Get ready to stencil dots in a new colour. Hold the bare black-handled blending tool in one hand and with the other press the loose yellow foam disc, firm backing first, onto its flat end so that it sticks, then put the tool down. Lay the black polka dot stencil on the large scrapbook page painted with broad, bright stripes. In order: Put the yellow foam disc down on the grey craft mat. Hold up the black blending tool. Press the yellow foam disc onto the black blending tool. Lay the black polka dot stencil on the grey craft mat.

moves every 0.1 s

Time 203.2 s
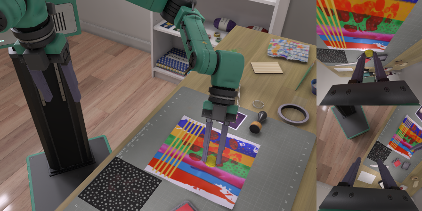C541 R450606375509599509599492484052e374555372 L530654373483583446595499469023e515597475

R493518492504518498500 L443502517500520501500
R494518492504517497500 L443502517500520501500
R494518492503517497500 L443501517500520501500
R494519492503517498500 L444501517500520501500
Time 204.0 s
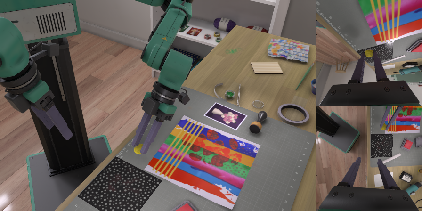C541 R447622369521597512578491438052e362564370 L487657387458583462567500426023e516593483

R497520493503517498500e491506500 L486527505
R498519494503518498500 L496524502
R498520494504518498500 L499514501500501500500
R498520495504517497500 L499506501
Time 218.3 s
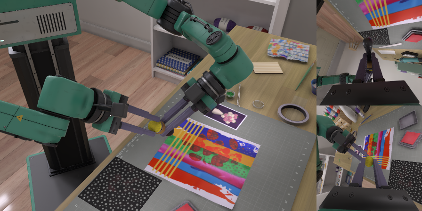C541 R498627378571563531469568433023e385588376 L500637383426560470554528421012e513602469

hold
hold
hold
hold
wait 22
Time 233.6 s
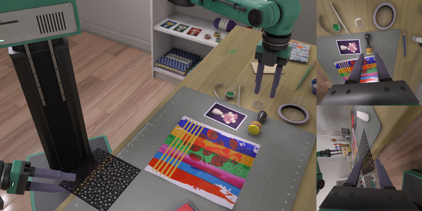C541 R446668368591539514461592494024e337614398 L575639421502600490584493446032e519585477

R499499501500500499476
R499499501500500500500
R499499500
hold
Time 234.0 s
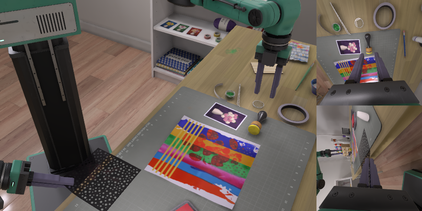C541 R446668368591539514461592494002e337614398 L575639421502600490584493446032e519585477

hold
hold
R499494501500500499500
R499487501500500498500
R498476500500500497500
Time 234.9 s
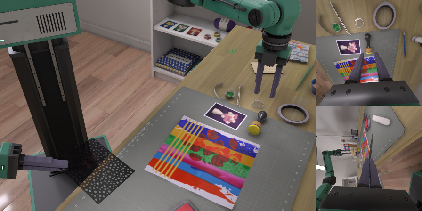C541 R445648368594531514469595495002e330607397 L575639421502600490584493446032e519585477

R506454503501499493500
R521469506
R536485509
R545495511
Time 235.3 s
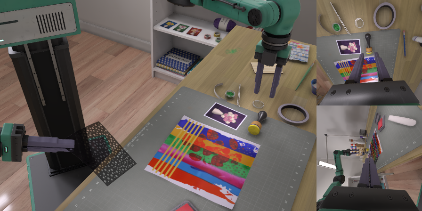C541 R454634371595525516475597496002e333607394 L575639421502600490584493446032e519585477

R548499512500500500500
R549500513
R549501513500499501500
R549501513
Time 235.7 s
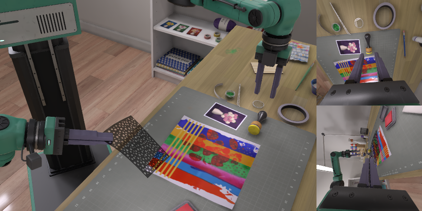C541 R476634376595526517475597496002e350611387 L575639421502600490584493446032e519584477

R549501513
R549501512499500501500
R547502512499500502500
R539509510499500505500
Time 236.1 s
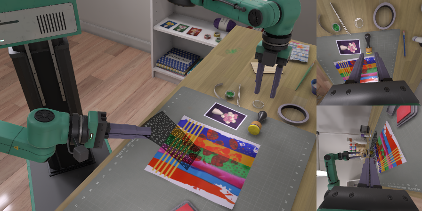C541 R498635381595527518473596495002e370611385 L575639421502600490584493446032e519584477

R528519507498500508500
R515529504498500512500
R505537501497501515500
R500540499497501516500
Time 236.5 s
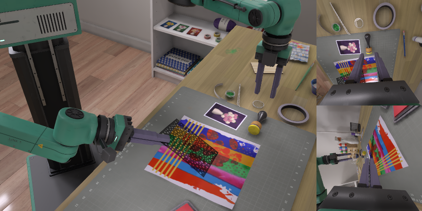C541 R506647383589543517458591493002e383606384 L575639421502600490584493446032e519584477

R499539499497500514500
R498532500497500510500
R498525500498500506500
R498517500
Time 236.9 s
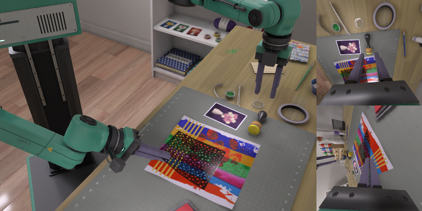C541 R506661382581556515445583490002e390605385 L576639421502600490584493446032e519584477

R498510501
R499504501
L498499501
hold
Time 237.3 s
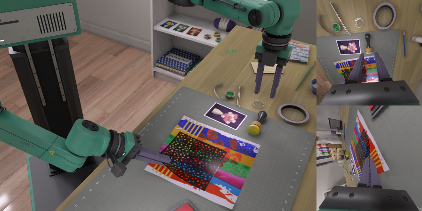C541 R506665382581557515444582490002e391606387 L575639421502600490584493446032e519584477

hold
R498499500500500500512
hold
hold
hold
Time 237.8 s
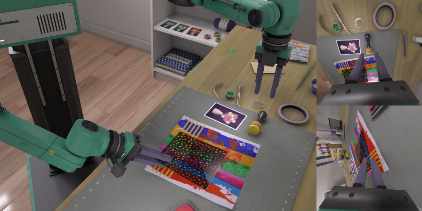C541 R506665382581557515444582490014e390606387 L575639421502600490584493446032e519584477

hold
R496498500
R492498499
R485498498
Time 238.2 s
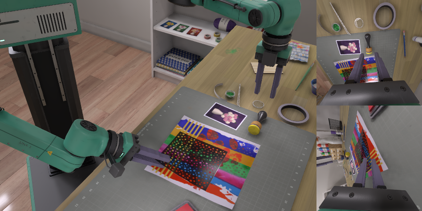C541 R505664382581557515444582490014e389606386 L575639421501600490584493446032e519584477

R478499497
R473497496
R471493495
R471480495
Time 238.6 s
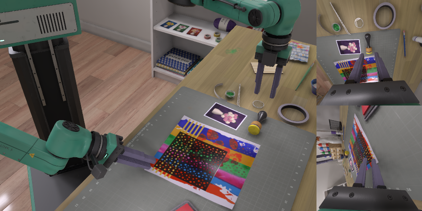C541 R494663380581557515444582490014e378605381 L575639421501600490584493446032e519584477

R473469496500500500536
R478466497e478470482
R484470499e484475488
R491482500e492486494
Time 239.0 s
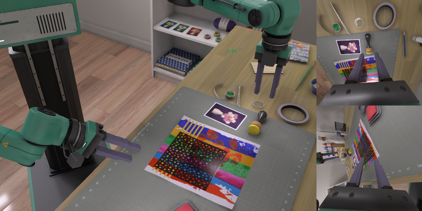C541 R485651379581557514444582490046e368593374 L575639421501600490584493446032e519584477

Re498497499
hold
hold
hold
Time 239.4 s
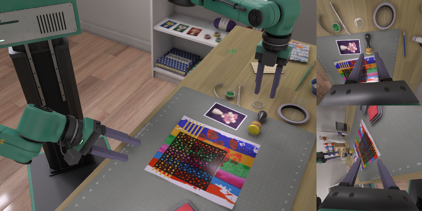C541 R484649379581557515444582490050e367592374 L575639421501600490584493446032e519584477

hold
hold
hold
hold
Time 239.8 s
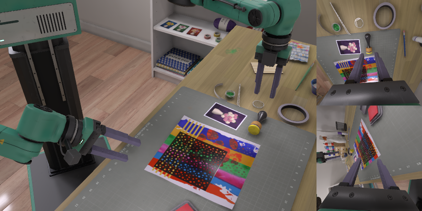C541 R484649379581557515444582490050e367592374 L575639421502600490584493446032e519584477

hold
hold
hold
hold
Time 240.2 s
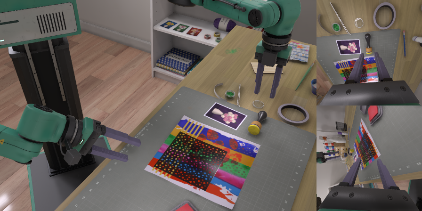C541 R484649379581557515444582490050e367592374 L575639421502600490584493446032e519584477

done
